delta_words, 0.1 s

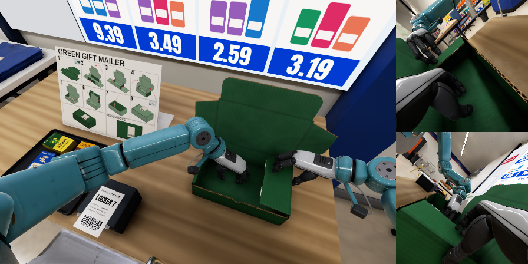R 235 499 272, -46 86 24, -76 -52 39, 50, tips 15 -12 123, 21 56 126, 4 50 122. L 104 579 288, 1 100 0, -99 0 17, 33, tips 16 -26 123, 21 -73 125, 4 -74 125. Base. Head 19 50. Camera 595, 0 77 64, 100 0 0

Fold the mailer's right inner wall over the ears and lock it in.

R left 6 down 13 away 2 tipnear 4 ccw 1 tipright 8 close 4t501503501i500496498m500500500 L left 3 down 7 tipaway 0 open 8t499506501i500499501m500500501 B500500500 E501500
